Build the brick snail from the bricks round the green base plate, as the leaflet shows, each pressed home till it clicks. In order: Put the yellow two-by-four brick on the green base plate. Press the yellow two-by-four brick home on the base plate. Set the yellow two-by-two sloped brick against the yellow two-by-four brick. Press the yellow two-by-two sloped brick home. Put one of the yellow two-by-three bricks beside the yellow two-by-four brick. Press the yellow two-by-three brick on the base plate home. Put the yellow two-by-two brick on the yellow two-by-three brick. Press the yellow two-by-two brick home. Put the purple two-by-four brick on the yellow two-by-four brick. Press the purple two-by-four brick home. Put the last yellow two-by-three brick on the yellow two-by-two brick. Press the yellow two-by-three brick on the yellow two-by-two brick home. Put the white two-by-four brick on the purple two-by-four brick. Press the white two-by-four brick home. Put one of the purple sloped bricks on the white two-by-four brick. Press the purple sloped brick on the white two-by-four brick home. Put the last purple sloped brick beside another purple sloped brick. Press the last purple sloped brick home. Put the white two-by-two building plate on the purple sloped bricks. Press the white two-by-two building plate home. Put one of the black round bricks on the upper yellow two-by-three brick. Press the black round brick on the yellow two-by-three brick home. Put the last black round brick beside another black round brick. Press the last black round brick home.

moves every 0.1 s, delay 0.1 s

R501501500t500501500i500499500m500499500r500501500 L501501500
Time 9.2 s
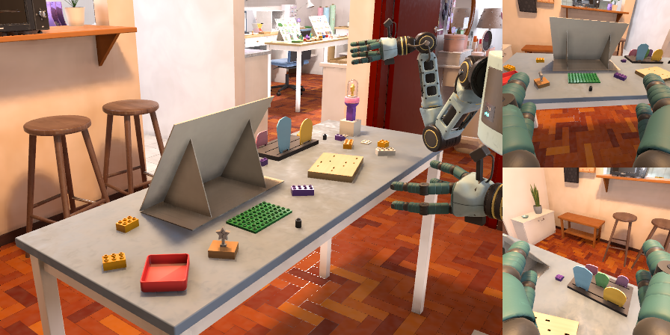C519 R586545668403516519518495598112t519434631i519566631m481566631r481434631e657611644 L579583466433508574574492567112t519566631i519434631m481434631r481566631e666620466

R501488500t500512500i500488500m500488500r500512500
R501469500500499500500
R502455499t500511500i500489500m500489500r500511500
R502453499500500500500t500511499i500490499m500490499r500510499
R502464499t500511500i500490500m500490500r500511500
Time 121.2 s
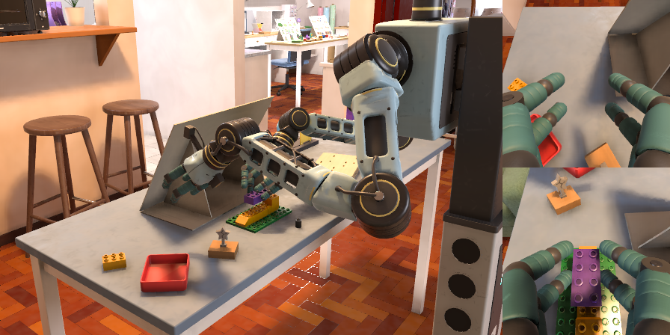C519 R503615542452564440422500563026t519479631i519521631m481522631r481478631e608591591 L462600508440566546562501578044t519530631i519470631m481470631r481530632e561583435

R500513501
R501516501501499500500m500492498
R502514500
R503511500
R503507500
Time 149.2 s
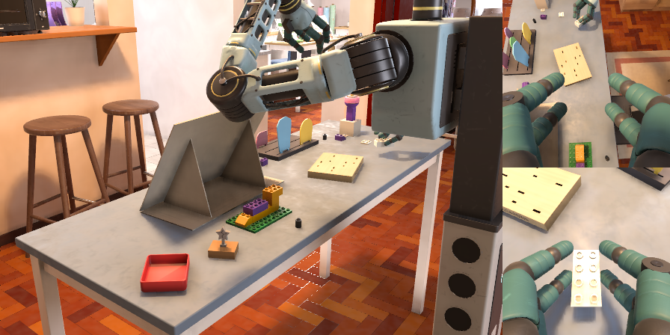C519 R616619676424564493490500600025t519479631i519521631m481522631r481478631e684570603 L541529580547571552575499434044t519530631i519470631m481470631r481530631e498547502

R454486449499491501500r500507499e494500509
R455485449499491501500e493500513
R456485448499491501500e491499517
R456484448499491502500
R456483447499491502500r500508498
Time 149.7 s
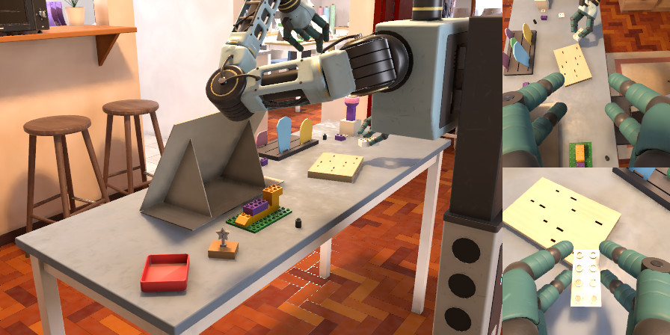C519 R597613657426565484479500598025t519479631i519521631m481522631r481478631e687569598 L541528580548571552575499434044t519530631i519470631m481470631r481530631e498546503

R457482447499490502500
R458482447499491501500m500492498
R459482448499491501500
R460483448499491501500
R461483448499491501500
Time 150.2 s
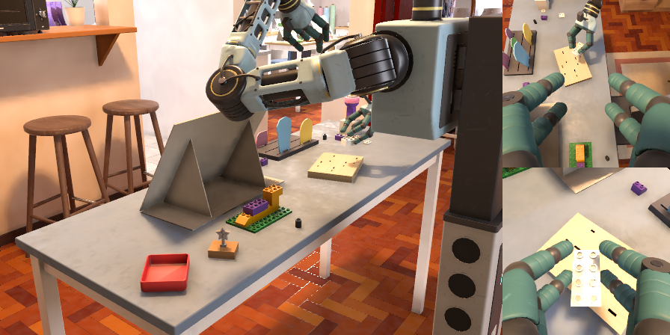C519 R579606636428565475468500595025t519479631i519521631m481522631r481478631e686568601 L541528580547571552575499434044t519530631i519470631m481470631r481530631e498546503

R463486446498491500500r500509498
R464487448499491500500
R463487451500491500500
R462487452501492500500r500509497
R461488452501492501500m500491498
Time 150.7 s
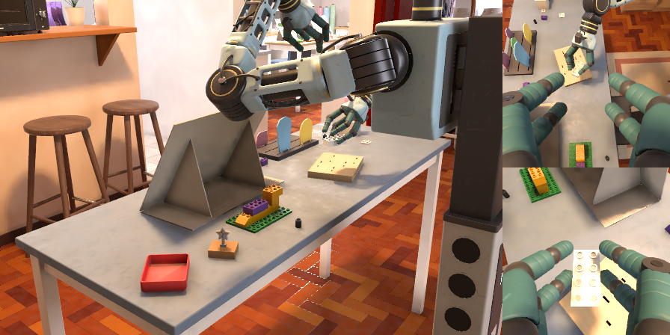C519 R562600615432565466456502590025t519479631i519521631m481522631r481478632e679566613 L541528580547571552575499434044t519530631i519470631m481470631r481530631e498546503

R460490450500492501500
R459492449500491501500
R458495448500491500500
R458498447500491500500m500490498
R458500447500491500500
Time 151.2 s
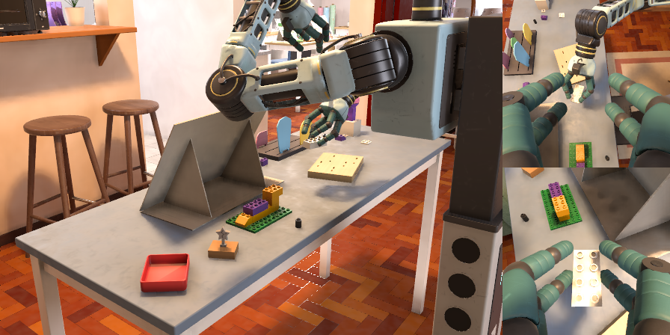C519 R544595595437565458445501584025t519479631i519521631m481522631r481479631e658577619 L541528580547571552575499434044t519530631i519470631m481470631r481530631e498546503

R458503447501490501500
R459506447501490501500
R459510447501491501500r500509497
R460514447501491500500m500490497
R460517448501491500500
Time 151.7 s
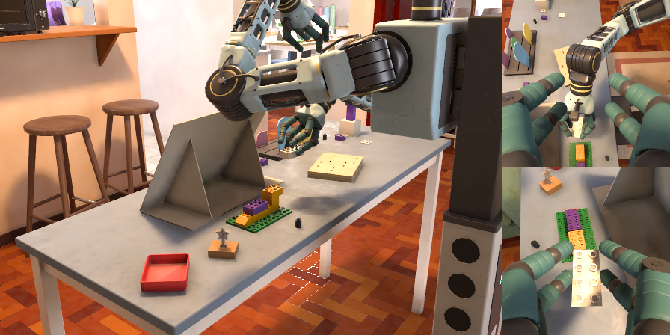C519 R526596573443565449435501576025t519479631i519521631m481522632r481478631e633586614 L540528580547571552575499434044t519530631i519470631m481470631r481530631e498546503

R461521449501491500500r500510497
R462524450500492500500
R463527451500492500500m500489497
R467526456501493501500 L503499499
R473525462501494501500
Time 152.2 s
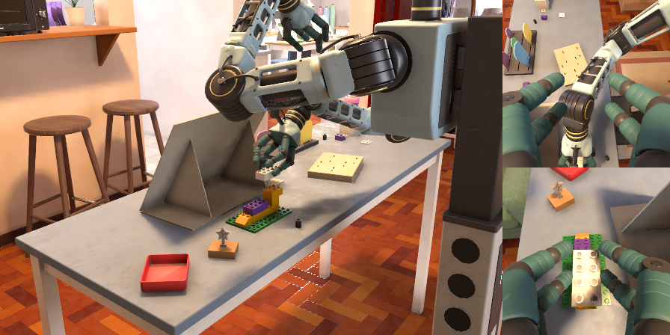C519 R509604552450564442426502567025t519479631i519521631m481522632r481478631e612588603 L540528580547571552575499434044t519530631i519470631m481470631r481530631e498546503

R483518475501496501500m500489496
R493511486
hold
hold
hold
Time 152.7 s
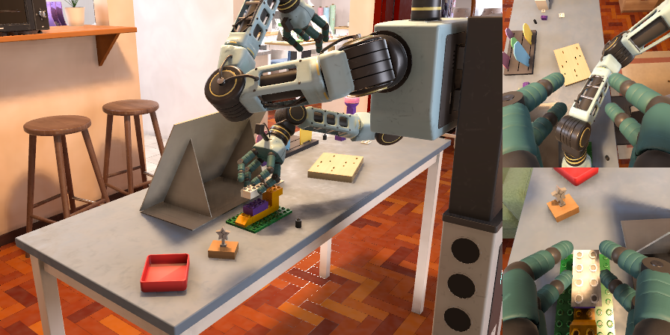C519 R501611542452564440422501562025t519479631i519521631m481521631r481478631e604588596 L540528580548571552575499434044t519530631i519470631m481470631r481530631e498546503

Rr500511497
R503503500
R506506501500500501500
R508510501
R507514501500501501500
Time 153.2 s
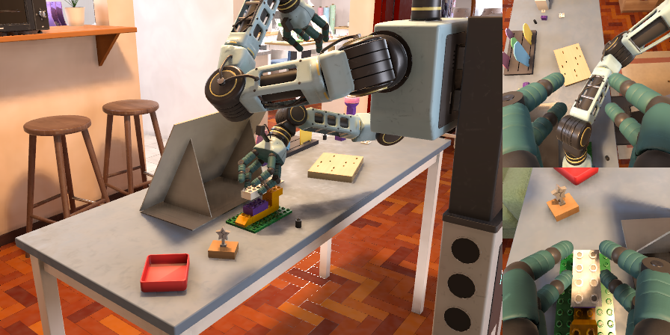C519 R502611542452564440422500563025t519479631i519521631m481521631r481478631e604588596 L540528580548571552575499434044t519530631i519470631m481470631r481530631e498546503

R505515500
R503512500
R502508500m500489496r500512497
hold
hold
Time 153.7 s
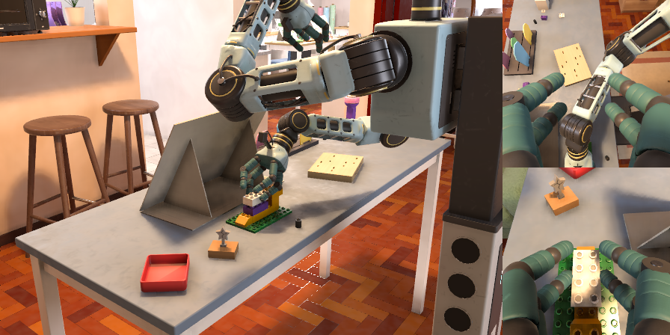C519 R502616542451563440423500563025t519479631i519521631m481521631r481478631e607589595 L540528580548571552575499434044t519530631i519470631m481470631r481530631e498546503

R503501499r500512497
R503501499m500488497
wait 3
R503501500
R504501500
hold
R503501500r500513496
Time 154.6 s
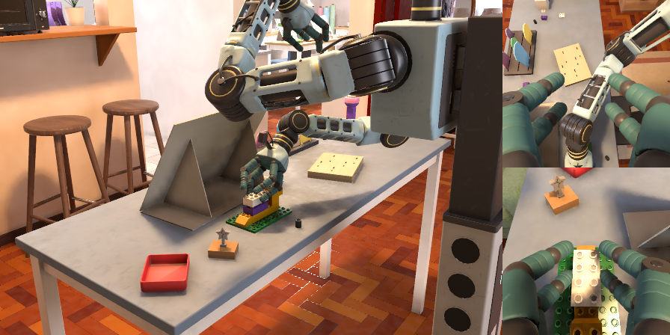C519 R503616543451563440423500563025t519479631i519521631m481521631r481478631e607590595 L540528580548571552575499434044t519530631i519470631m481470631r481530631e498546503

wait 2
R502501499501499500500
R502501498500498501500
R502502498m500487496
R502503499500499500500
R502504499
